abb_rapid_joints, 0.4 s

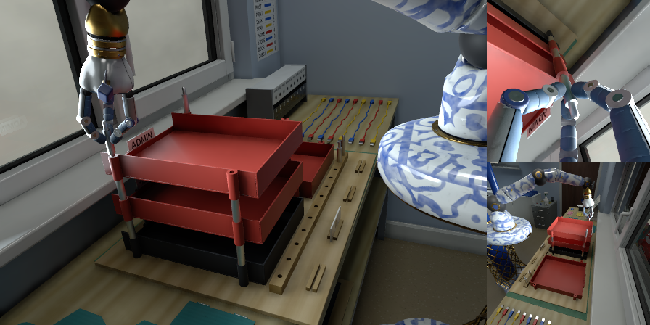R joints -38 58 -27 47 21 65 9, 674 298 286, 25 4 -97, 95 17 25, 8, tips 0 -12 146, 10 6 146, -11 6 146. Torso joints 584. Base. Camera 152 784 519, 41 -81 -42, -90 -42 -8
MoveAbsJ [-38.2,57.8,-27.4,46.6,20.6,65.2,9.0], vmax, fine, tool0;
g_MoveTo 8.4;
Set_thumb [0.0,-12.4,145.7];
Set_index [10.5,5.8,145.8];
Set_middle [-10.7,5.9,145.5];
Set_torso [584.2];
Set_base [0.0,0.0,0.0];

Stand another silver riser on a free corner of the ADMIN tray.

MoveAbsJ [-38.9,58.5,-29.4,46.9,22.7,64.7,8.2], vmax, fine, tool0;
g_MoveTo 0.0;
Set_thumb [0.0,1.4,138.4];
Set_index [-5.8,-4.9,134.8];
Set_middle [5.9,-3.1,134.8];
Set_torso [582.9];
